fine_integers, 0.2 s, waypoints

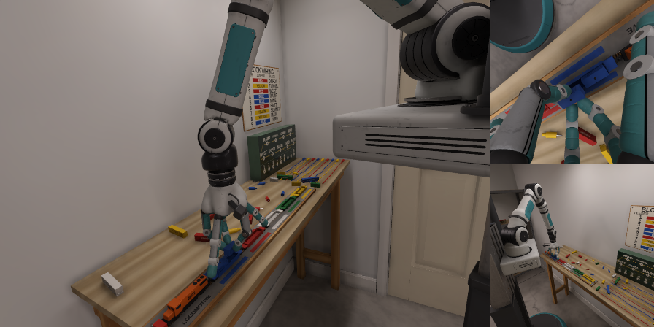R 338 357 57, 0 0 -100, 94 35 0, 15, tips 0 -16 146, 106 -34 135, 9 12 146, -9 12 146, -106 -35 135. Base. Camera -109 619 370, 78 -57 -24, -60 -79 -9
33800,35730,5712,17870,25823,-48,1518,0,-1647,14629,10631,-3440,13511,907,1230,14610,-902,1200,14635,-10593,-3458,13520,0,0,0

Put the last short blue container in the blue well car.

33854,35896,5316,17680,25788,-237,1151,0,-1426,14519,10905,-3488,13309,881,1099,14545,-780,1105,14586,-10578,-3442,13536,-2,-13,-4
